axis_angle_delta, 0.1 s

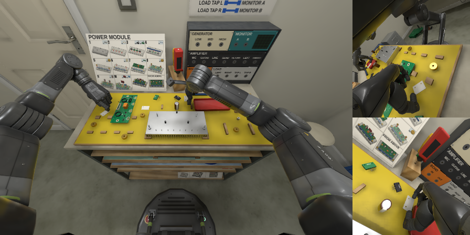R 596 -61 52, 0 0 -100, 100 1 0, 21, tips 17 21 107, 17 71 108, 6 44 65, -10 41 58, -22 41 52. L 542 369 37, 0 0 -100, 56 83 0, 22, tips 16 -21 106, 17 -73 108, 6 -43 74, -10 -40 66, -21 -39 60. Base. Head 0 45. Camera 138 2 487, 61 0 -79, 0 -100 0

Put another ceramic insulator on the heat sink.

right position: -2.5 1.1 3.7; rotation: -0.02 0.00 1.00 12.6; gripper: 0.7; thumb: 0.0 0.6 -0.2; index: 0.1 -0.7 -0.2; middle: 0.0 0.0 -0.2; ring: 0.0 0.1 -0.1; little: 0.0 0.0 -0.1
left position: 0.0 0.0 0.0; gripper: 2.2; thumb: 0.0 0.1 0.0; index: 0.0 0.0 0.0; middle: 0.0 0.0 0.0; ring: 0.0 0.0 0.0; little: 0.0 0.0 0.0
base: 0.0 0.0 0.0
